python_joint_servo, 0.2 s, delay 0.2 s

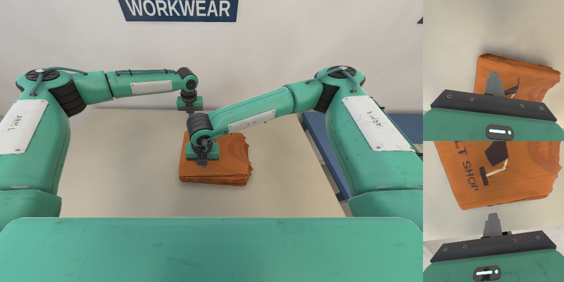R joints 91 14 -102 118 -95 79 -75, 392 30 183, 0 -1 -100, 1 -100 1, 0. L joints 92 25 -102 85 93 -78 61, 646 96 186, 0 0 -100, 1 -100 0, 0. Torso joints 702. Base. Head 0 53. Camera 131 1 684, 60 0 -80, 0 -100 0
right.servo_j([1.593, 0.236, -1.785, 2.067, -1.652, 1.383, -1.317])
right.gripper.move(0.000)
left.servo_j([1.604, 0.431, -1.789, 1.487, 1.615, -1.365, 1.058])
left.gripper.move(0.000)
torso.move(0.702)
base.move(0.000, 0.000, 0.000)
head.move(0.000, 0.919)

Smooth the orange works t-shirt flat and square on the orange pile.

right.servo_j([1.658, 0.433, -1.794, 2.259, -1.624, 1.384, -1.332])
left.servo_j([1.631, 0.375, -1.766, 1.451, 1.645, -1.401, 1.074])
torso.move(0.696)
head.move(0.000, 0.918)
